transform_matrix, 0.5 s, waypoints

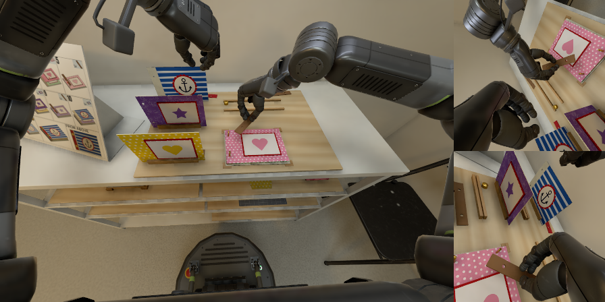R 489 -93 951, -1 -2 -100, 72 70 -2, 6, tips 14 35 124, 24 53 125, 7 58 125, -10 42 57, -22 41 53. L 517 42 1095, 55 16 -82, -4 99 16, 9, tips 15 -35 124, 21 -59 126, 4 -59 125, -12 -60 122, -28 -62 109. Base. Head -3 47. Camera 142 -5 1269, 57 -4 -82, -5 -100 1
right matrix: -0.699 0.715 -0.011 0.489 0.715 0.698 -0.021 -0.093 -0.007 -0.023 -1.000 0.951; gripper: 0.006; thumb: 0.014 0.035 0.124; index: 0.024 0.053 0.125; middle: 0.007 0.058 0.125; ring: -0.010 0.042 0.057; little: -0.022 0.041 0.053
left matrix: -0.835 -0.035 0.550 0.517 0.061 0.986 0.155 0.042 -0.548 0.163 -0.821 1.095; gripper: 0.009; thumb: 0.015 -0.035 0.124; index: 0.021 -0.059 0.126; middle: 0.004 -0.059 0.125; ring: -0.012 -0.060 0.122; little: -0.028 -0.062 0.109
base: 0.000 0.000 0.000
head: -0.054 0.821

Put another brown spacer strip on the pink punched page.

right matrix: -0.984 0.176 -0.014 0.439 0.176 0.984 -0.030 -0.034 0.008 -0.032 -0.999 0.940; gripper: 0.000; thumb: 0.016 0.041 0.122; index: 0.023 0.051 0.124; middle: 0.006 0.054 0.124; ring: -0.011 0.042 0.057; little: -0.021 0.041 0.053
left matrix: -0.835 -0.035 0.550 0.517 0.061 0.986 0.155 0.043 -0.547 0.163 -0.821 1.095; gripper: 0.010; index: 0.021 -0.059 0.125
